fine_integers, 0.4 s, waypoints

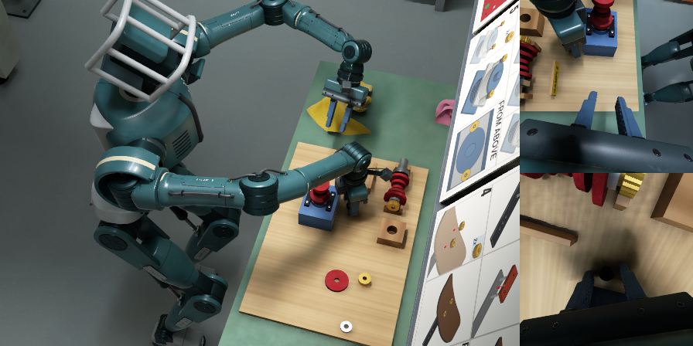R 563 -35 885, 0 0 -100, 37 -93 0, 42. L 502 138 1004, -17 -52 -84, -95 32 0, 31. Base. Camera 558 -1147 2521, -13 58 -80, 99 16 -4
56285,-3481,88480,30832,5952,-73,4219,50214,13804,100357,15366,-21407,4572,3070,0,0,0

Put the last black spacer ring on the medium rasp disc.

56286,-3472,88465,30748,5935,-91,1120,50214,13806,100358,15366,-21407,4574,3070,3,-1,1
